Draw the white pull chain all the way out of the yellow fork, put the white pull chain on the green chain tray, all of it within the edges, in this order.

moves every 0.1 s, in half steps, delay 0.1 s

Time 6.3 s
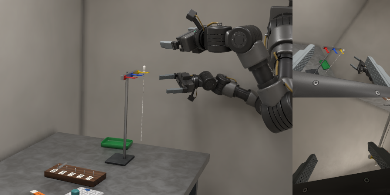C512 R524595781403507475526536410110e648614786 L525529635449507586579464550110e598573568

hold
B500500505
B500500518
L501500498 B500500535
R500498494 B500500550
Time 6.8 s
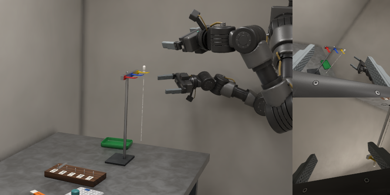C512 R521595777404507472529536411110e646614786 L527529631446507584577464553110e601573567

L502500494 B500500561
L502500494 B500500566
B500500566
B500500561
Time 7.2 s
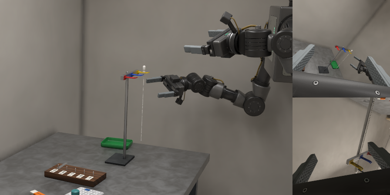C512 R510595750411507455545536418110e632614782 L542529608431507572566464566110e625573560

B500500552
B500500540
B500500523
R500502503 L497500503
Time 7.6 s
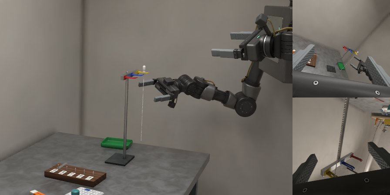C512 R504595729418507443556536425110e619614777 L557529592422507562556464575110e648573556

R500502506
L498498506
hold
hold
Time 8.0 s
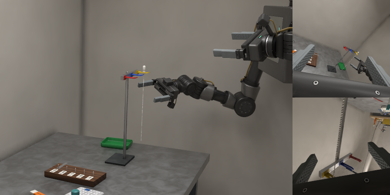C512 R504595729419507442556536425110e618614777 L557529593422507562556464575110e649573556

hold
hold
R499500502
R499500502 L499500502
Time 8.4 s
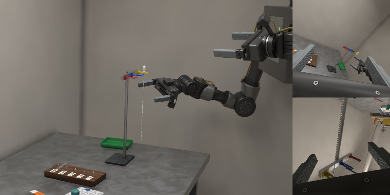C512 R504595729419507442556536425110e619614777 L557529592422507562556464575110e649573556

hold
R503500500500500500460
R515500497504498501460
R531500495510494503460
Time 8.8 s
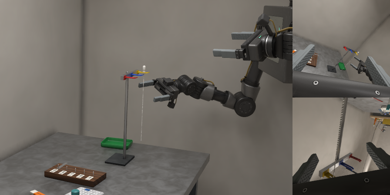C512 R505595729419507442556536426097e619614777 L556529593422507562556464575110e649573556

R554498488519490505460
R572496482528486508468
R569488477532482509500
R554482470533480510500
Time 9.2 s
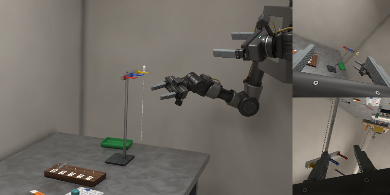C512 R517595726423513438560550437046e624614782 L557529593422507562556464575110e649573556

R534476469533482510500 L500500500
R520470467535482508500
R509464468535482508500
R500462469533482510500
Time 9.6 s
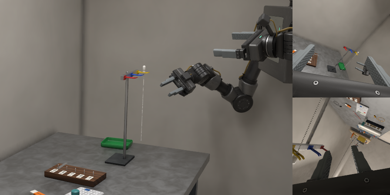C512 R524589719430525433563567460043e618611790 L557529593422507562556464575110e649573556

R490460471533482510500
R485456471535482508500
R481456476535482508500
R477454478535482508500
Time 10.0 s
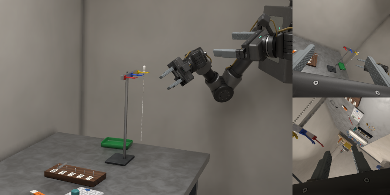C512 R522580713437537432561578486043e595601796 L557529593422507562556464575110e649573556

R473454482536482510500e377382522
R472454487536484510500e386366530
R474456494535484508500e401358524
R477458496536484507500e417362514
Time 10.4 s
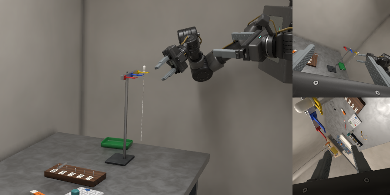C512 R516571709441550436555583514043e570577800 L557529593422507562556464575110e649573556

R477458499535484508500e435366506
R480458502535484508500e448368503
R484464507535484508500e461374503
R485464511536484507500e469378500
